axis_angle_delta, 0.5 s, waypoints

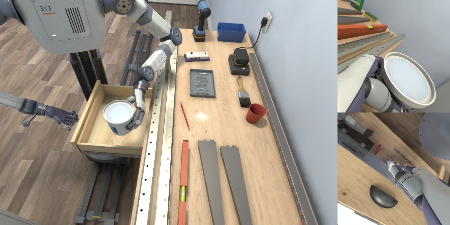R 184 -123 764, 32 89 32, 10 30 -95, 0, tips 64 95 80, 23 80 105, 5 84 111, -13 78 106, -32 69 91. L 435 121 961, 34 -86 -38, -93 -36 0, 89, tips 14 7 124, 20 -98 125, 4 -97 125, -13 -94 122, -27 -91 109. Base. Camera 945 122 1602, -59 23 -78, 32 95 4

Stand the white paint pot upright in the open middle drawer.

right position: -0.1 0.0 0.0; thumb: -0.1 0.1 0.0; index: 0.0 0.0 0.0; middle: 0.0 0.0 0.0; ring: 0.0 0.0 0.0; little: 0.0 0.0 0.0
left position: -6.9 -2.2 -11.8; rotation: 0.02 0.00 1.00 13.7; gripper: 7.4; thumb: 0.2 -4.1 0.1; index: 0.0 2.3 0.1; middle: 0.0 1.5 -0.1; ring: 0.1 0.5 0.0; little: 0.0 -0.2 0.0
